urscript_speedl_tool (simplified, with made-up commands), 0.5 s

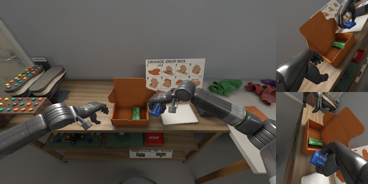R 106 500 375, 2 100 3, -86 0 51, 43, tips 14 17 124, 21 74 125, 4 75 125, -13 76 121, -27 71 109. L -190 488 319, 14 98 12, -43 17 -89, 45, tips 15 -17 124, 21 -77 126, 4 -77 126, -12 -78 122, -28 -80 109. Base. Head 0 42. Camera 1407, 0 69 72, 100 0 0

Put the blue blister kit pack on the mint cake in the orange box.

right: speedl(in_tool([0.053, 0.146, -0.004, -0.03, 0.01, -0.72]), a=5)
right: rq_move(179)
right: set_thumb([0.003, 0.000, 0.000])
right: set_index([0.000, 0.000, 0.000])
right: set_middle([0.000, 0.000, 0.000])
right: set_ring([0.000, 0.000, 0.000])
right: set_little([0.000, 0.000, 0.000])
left: speedl(in_tool([-0.001, 0.000, 0.000, 0.00, 0.00, 0.00]), a=5)
left: rq_move(135)
left: set_thumb([0.000, 0.000, 0.000])
left: set_index([0.000, 0.000, 0.000])
left: set_middle([0.000, 0.000, 0.000])
left: set_ring([0.000, 0.000, 0.000])
left: set_little([0.000, 0.000, 0.000])
set_base([0.000, 0.000, 0.000])
set_head([0.00, 0.00])
